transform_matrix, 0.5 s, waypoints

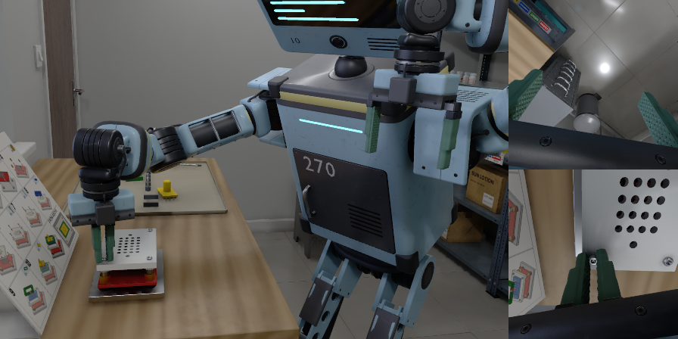R 611 -162 86, -1 0 -100, -95 30 1, 9. L 332 277 338, 0 0 -100, 0 100 0, 110. Base. Camera 994 616 491, -68 -68 -26, -72 70 5
right matrix: -0.301 -0.954 -0.006 0.611 -0.954 0.301 0.001 -0.162 0.001 0.006 -1.000 0.086; gripper: 0.009
left matrix: -1.000 0.000 -0.001 0.332 0.000 1.000 0.000 0.277 0.001 0.000 -1.000 0.338; gripper: 0.110
base: 0.000 0.000 0.000

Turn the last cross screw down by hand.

right matrix: 0.215 -0.977 -0.004 0.610 -0.977 -0.215 -0.002 -0.162 0.001 0.004 -1.000 0.087; gripper: 0.024
left matrix: -1.000 0.000 0.000 0.332 0.000 1.000 0.000 0.276 0.000 0.000 -1.000 0.338
